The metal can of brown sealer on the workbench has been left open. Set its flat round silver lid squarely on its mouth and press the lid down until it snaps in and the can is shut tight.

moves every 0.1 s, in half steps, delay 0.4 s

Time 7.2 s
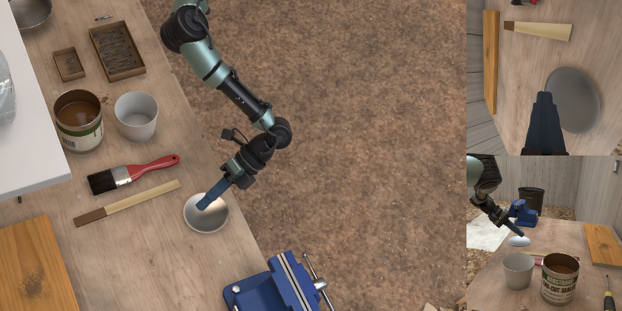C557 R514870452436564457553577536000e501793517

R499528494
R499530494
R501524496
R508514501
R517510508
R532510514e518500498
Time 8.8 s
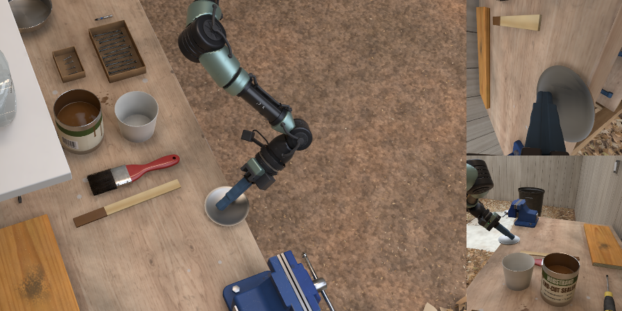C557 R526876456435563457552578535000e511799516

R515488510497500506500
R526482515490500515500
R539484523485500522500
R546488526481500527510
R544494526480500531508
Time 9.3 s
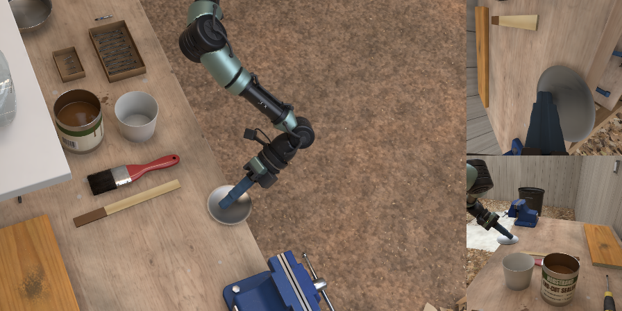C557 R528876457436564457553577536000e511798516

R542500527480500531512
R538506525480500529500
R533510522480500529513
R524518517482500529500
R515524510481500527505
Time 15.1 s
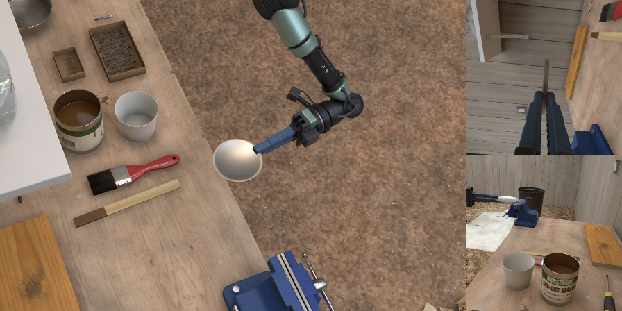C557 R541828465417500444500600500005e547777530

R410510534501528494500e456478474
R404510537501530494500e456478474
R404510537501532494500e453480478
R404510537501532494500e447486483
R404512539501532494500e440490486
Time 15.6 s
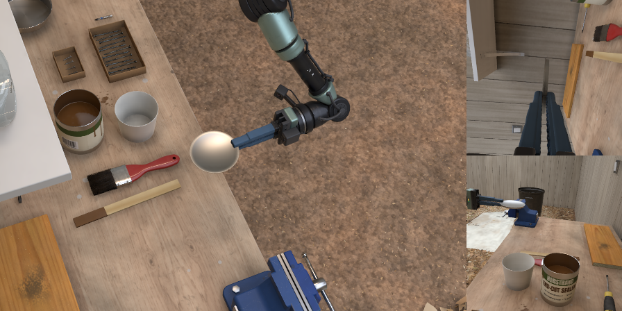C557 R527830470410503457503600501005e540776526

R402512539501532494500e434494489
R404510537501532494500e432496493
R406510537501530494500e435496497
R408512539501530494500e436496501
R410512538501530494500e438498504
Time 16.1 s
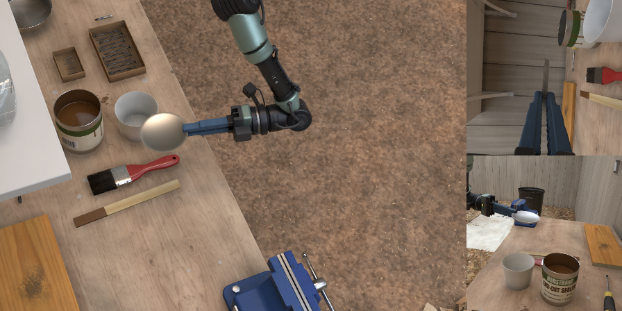C557 R500833481402509485509600500005e526771520

R414510536501528494500e442500506
R419508531499526496500e451500509
R441508524499520496500
R466506515502512498500
R485502506
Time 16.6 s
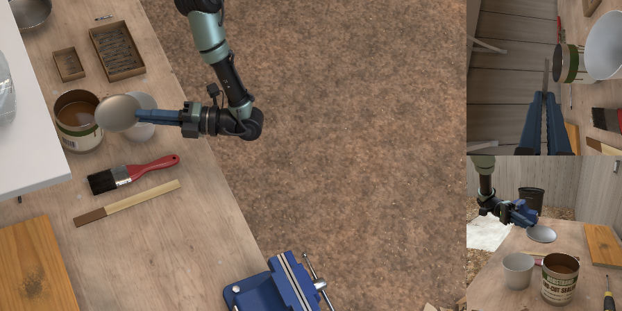C557 R471837492403515517515599497005e504770520

hold
hold
hold
hold
R488510504501500504500
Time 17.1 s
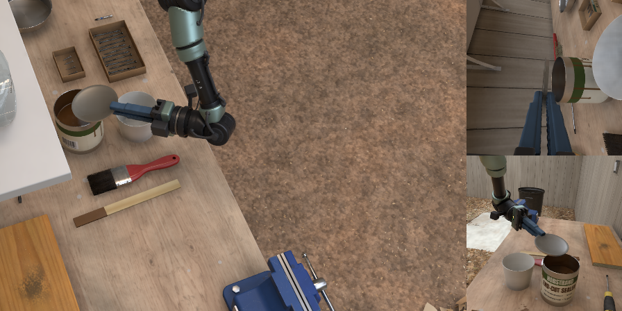C557 R462838496405517527516599496005e499770522

R475524507501500506500
R469532508501500508500
R471534508503500508500e509552523
R483530506e507544521
R494522503500498502500e508528513
R500512500e505516509
R500506500500500500519e501510506
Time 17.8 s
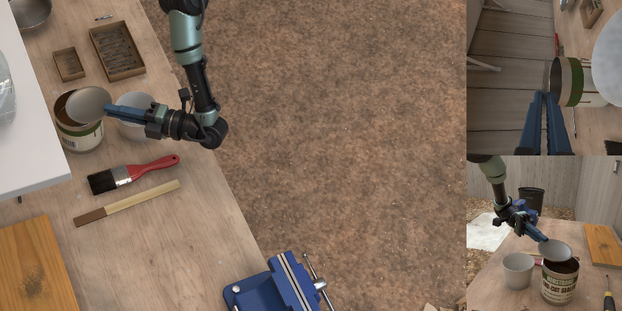C557 R458842497405513528512599496005e500776524

hold
hold
hold
hold
hold
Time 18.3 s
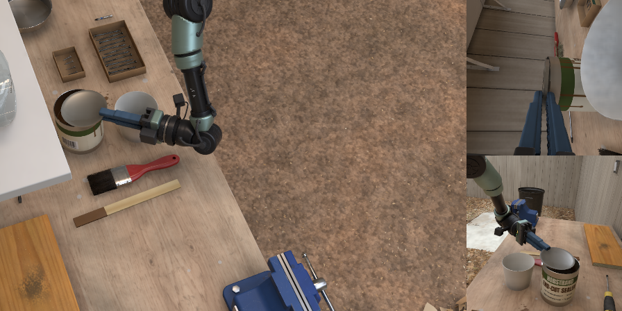C557 R455848498404510527510599497015e502784528

R508500497497500494500
R516500496496500488497
R521496493495500480500
R525492493493500475500
R518480496492502471488
R504470499492502469484
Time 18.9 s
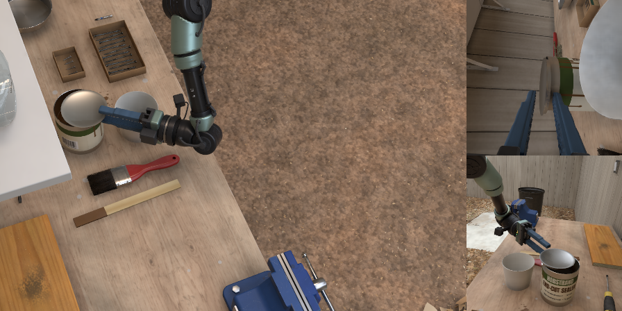C557 R456848497405514527513599496024e500782527

R490472503492500469500
R480482505490500469495
R467494509492502469500e428450532
R457504512492502471500e436460535
R463508511493500479500
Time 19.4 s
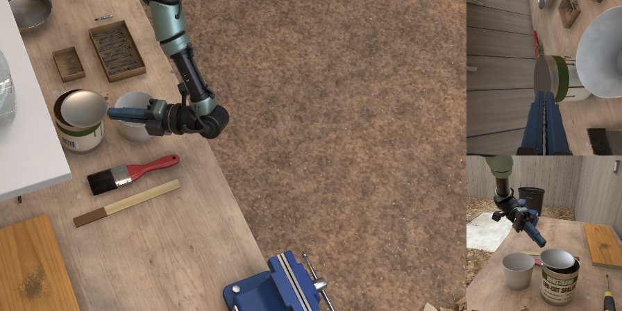C557 R461843496411537526535593490001e486769525

R477506507496500484500
R490512503
R500518500500500498500
R504518499
R502514500
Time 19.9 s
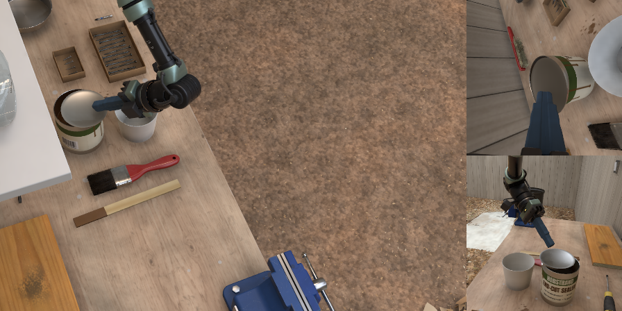C557 R451842499425562521560578483000e466756535

R500510500
R500504500
hold
hold
R494504501
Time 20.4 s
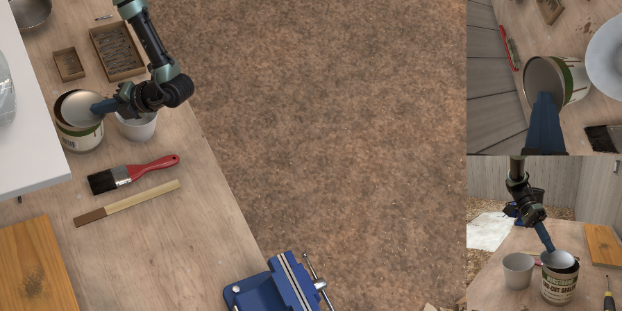C557 R451846499426564521562577482000e466758535

R488504504
R481504507
R481506507
R485506506
R488506504
R492506503
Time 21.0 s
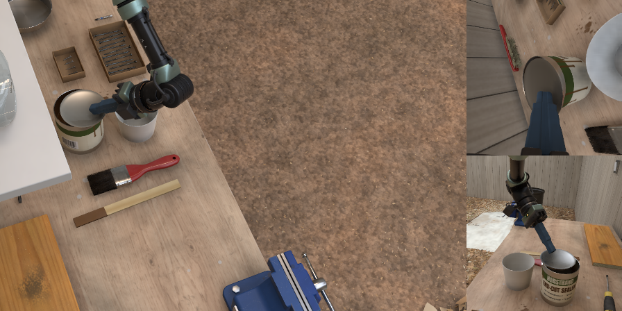C557 R450846499426564521562577482000e466758536

hold
hold
R494506503
R493506505
hold
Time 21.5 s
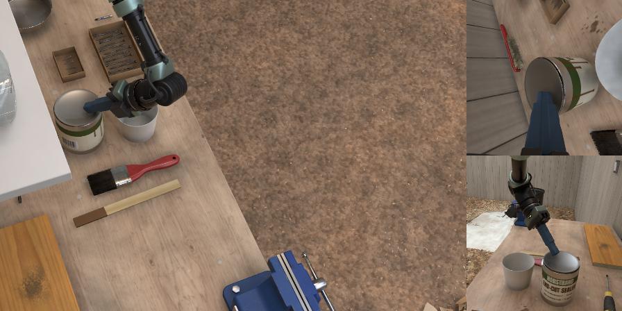C557 R447846500426564521562577482000e464758537

hold
R496492501
R492484503
R476486505
R463494509e484486514
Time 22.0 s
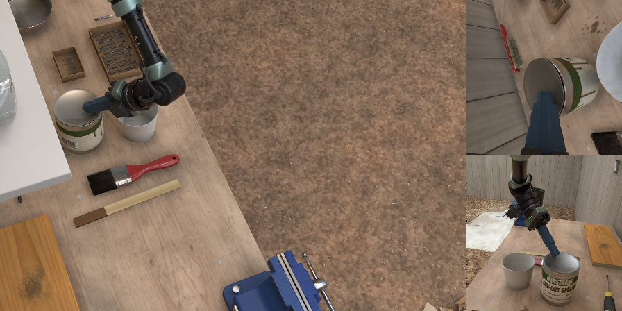C557 R447847500426564521562577482000e464758537

R469504508e491492507
R484510504
R494514501
R498514500
R500514500
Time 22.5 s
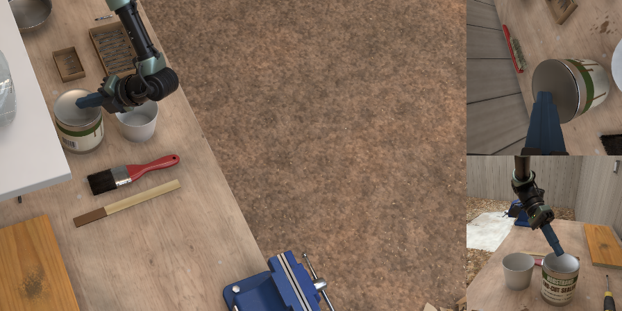C557 R442844502426564521562577482000e461755540

R502516500e501520504
R502520500e497528510
R500522500e499524506
R500522500e499516506
hold
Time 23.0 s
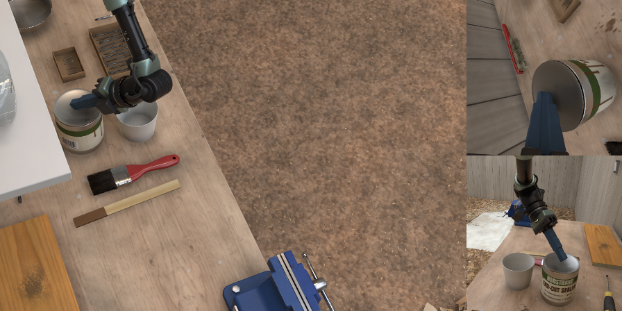C557 R439847502426563521561577482000e461758540

hold
hold
R500510500
R500496500499500494510
R502474500499500496508
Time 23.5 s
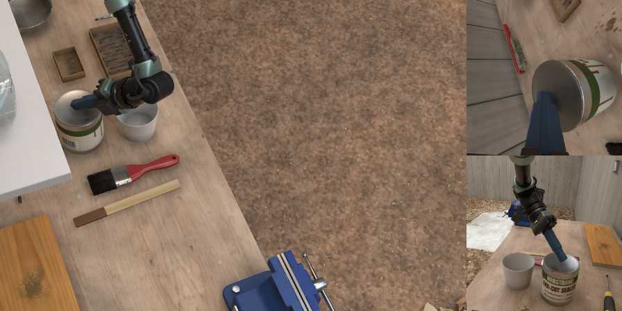C557 R440847502425563521560578482000e461760541

R510458497500500498519
R514452496500500500500
R516458496500500500532e496468501
R516460496e499470496
R517462494500500500520e500476498
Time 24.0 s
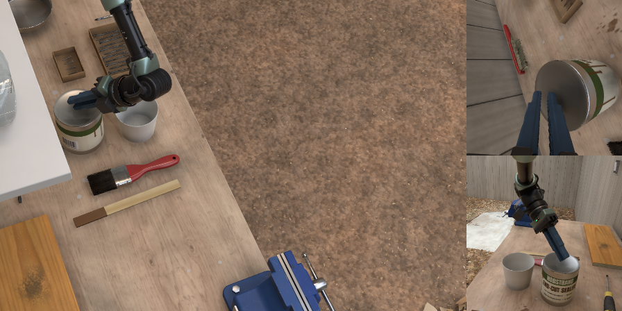C557 R440843502426564521562577482006e459756542

R518462496e501478496
R518462496500500500520
R520462495
R517462494500500500511
R514472496
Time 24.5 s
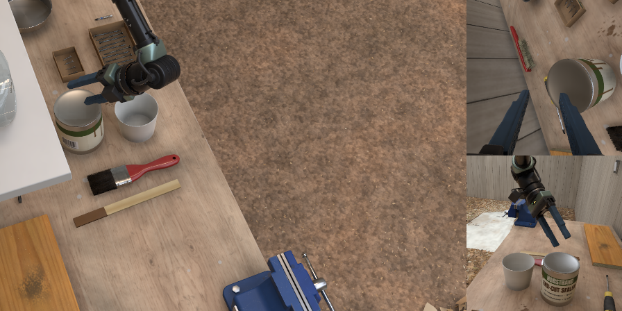C557 R444831501426564521562577482054e459749542

R510480497
hold
R500498500
R500500500
hold
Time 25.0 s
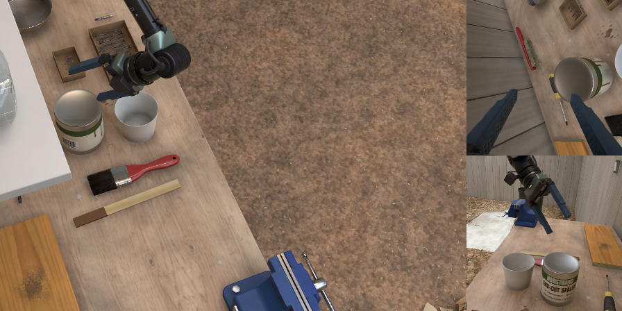C557 R449823500426564520562577482080e459745541

hold
hold
hold
hold
hold
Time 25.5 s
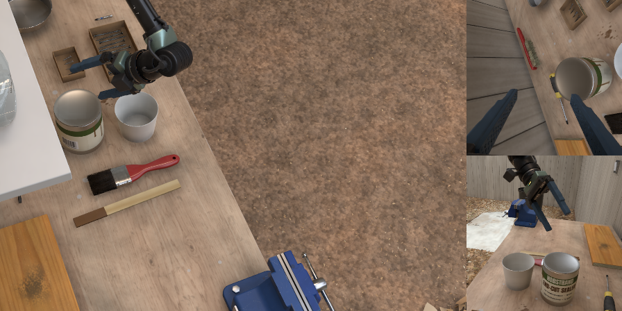C557 R449821499426564521562577482080e459744541

hold
hold
hold
hold
hold
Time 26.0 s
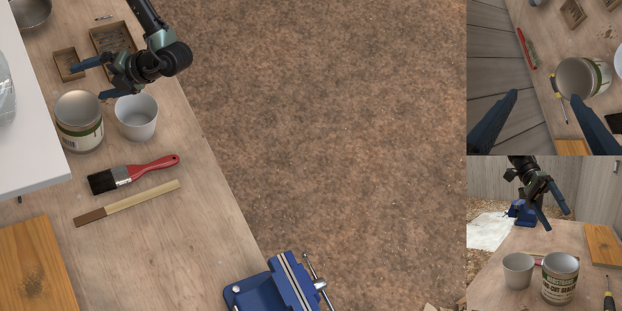C557 R449821499426564521562577482080e459744541

done
